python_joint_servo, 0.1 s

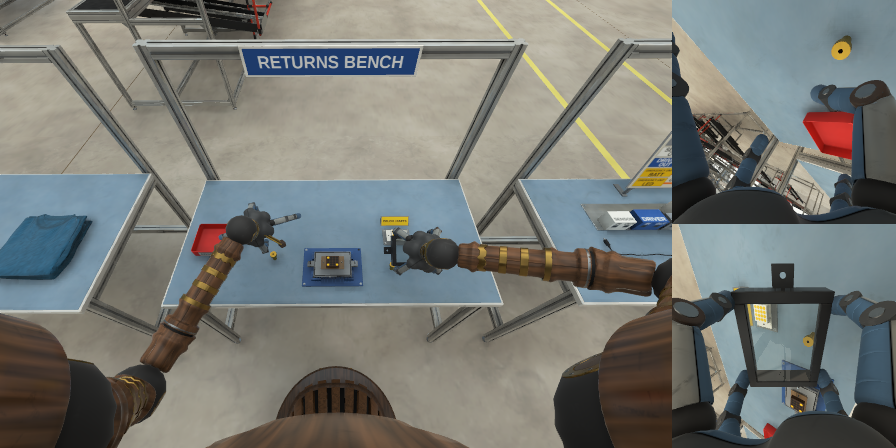R joints 67 70 -132 119 16 -60 -51, 579 -281 159, 50 -2 -86, -61 70 -37, 153, tips 0 -90 180, 84 2 180, 4 83 180, -85 -3 179. L joints 86 25 -105 108 4 -69 44, 683 280 164, 59 8 -81, -77 -26 -58, 88, tips 0 60 179, 146 0 158, 0 -48 179, -145 0 158. Torso joints 651. Base. Camera 106 -1 1024, 56 0 -83, -1 -100 0
right.servo_j([1.170, 1.226, -2.312, 2.077, 0.274, -1.053, -0.898])
right.gripper.move(0.153)
right.move_thumb(0.000, -0.090, 0.180)
right.move_index(0.084, 0.002, 0.180)
right.move_middle(0.004, 0.083, 0.180)
right.move_ring(-0.085, -0.003, 0.179)
left.servo_j([1.497, 0.433, -1.827, 1.880, 0.077, -1.212, 0.761])
left.gripper.move(0.088)
left.move_thumb(0.000, 0.060, 0.179)
left.move_index(0.146, 0.000, 0.158)
left.move_middle(0.000, -0.048, 0.179)
left.move_ring(-0.145, 0.000, 0.158)
torso.move(0.651)
base.move(0.000, 0.000, 0.000)

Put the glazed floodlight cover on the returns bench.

right.servo_j([1.130, 1.326, -2.300, 2.003, 0.546, -0.981, -1.008])
right.gripper.move(0.138)
right.move_thumb(0.000, -0.080, 0.181)
right.move_index(0.071, -0.010, 0.180)
right.move_middle(-0.009, 0.069, 0.180)
right.move_ring(-0.068, 0.007, 0.179)
left.servo_j([1.337, 0.396, -1.740, 1.873, 0.092, -1.371, 0.749])
left.gripper.move(0.074)
left.move_thumb(0.000, 0.048, 0.179)
left.move_middle(0.000, -0.043, 0.179)
left.move_ring(-0.147, 0.000, 0.158)
